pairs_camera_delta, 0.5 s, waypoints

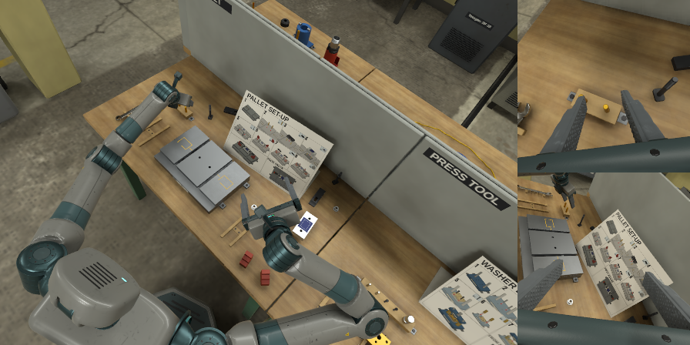R 21 54 961, -13 -50 85, 93 -37 -8, 128. L -342 -325 1477, 6 -9 99, 96 26 -3, 56. Base. Camera 1239, 10 -50 -86

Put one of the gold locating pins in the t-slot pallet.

R: position x=+0 y=+0 z=+0 rotation rx=+0.0 ry=+0.0 rz=+0.0 | L: position x=-5 y=+19 z=+38 rotation rx=-0.6 ry=+0.2 rz=+0.4 grip=-28
